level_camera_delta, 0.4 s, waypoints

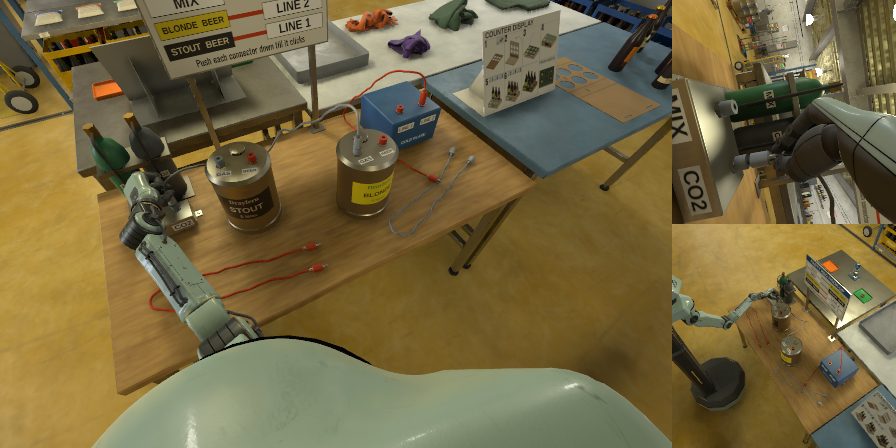R -502 665 604, 14 64 75, -78 -39 48, 0, tips 18 44 148, 30 60 150, 8 55 148, -13 51 67. Base. Head -30 54. Camera 798, 0 81 59, 100 0 0

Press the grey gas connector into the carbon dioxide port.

R502527498500500500500t505531488i496483493m498489494r500500500 B500500500
